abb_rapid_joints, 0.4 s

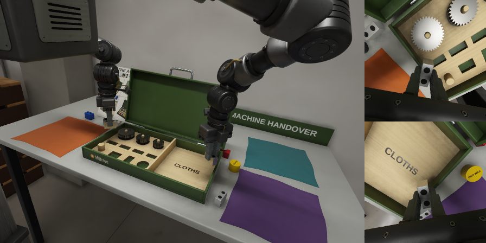R joints 56 70 -98 110 -55 -24 81, 326 -454 101, 0 -1 -100, 68 -74 0, 19. L joints 69 -2 -108 83 -70 -18 119, 415 -6 102, 0 0 -100, -83 -55 0, 19. Torso joints 945. Base. Camera -266 -445 491, 89 16 -42, 22 -97 10
T_ROB_R: MoveAbsJ [56.0,69.7,-98.2,110.1,-54.7,-23.9,81.0], vmax, fine, tool0;
T_ROB_R: g_MoveTo 19.3;
T_ROB_L: MoveAbsJ [69.2,-2.5,-108.0,83.0,-70.4,-18.4,119.0], vmax, fine, tool0;
T_ROB_L: g_MoveTo 19.3;
Set_torso [944.9];
Set_base [0.0,0.0,0.0];

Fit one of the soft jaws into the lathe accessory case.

T_ROB_R: MoveAbsJ [58.6,65.4,-101.5,113.1,-56.2,-26.9,70.5], vmax, fine, tool0;
T_ROB_R: g_MoveTo 13.3;
T_ROB_L: MoveAbsJ [69.8,-7.3,-110.6,81.2,-68.8,-17.0,105.3], vmax, fine, tool0;
T_ROB_L: g_MoveTo 13.2;
